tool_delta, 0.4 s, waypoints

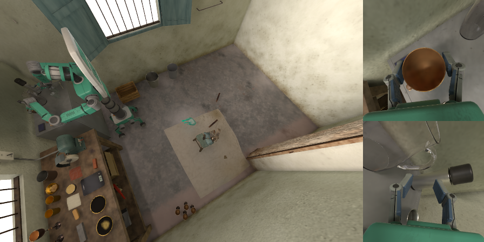R -1804 1290 953, -92 34 -20, -40 -75 54, 44. L -1652 1227 625, -71 70 -7, -9 0 100, 71. Base. Camera 2349, 1 93 38, 100 -1 0

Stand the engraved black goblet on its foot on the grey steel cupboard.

R508507512487520474500 L508498529500501500490 B500500500
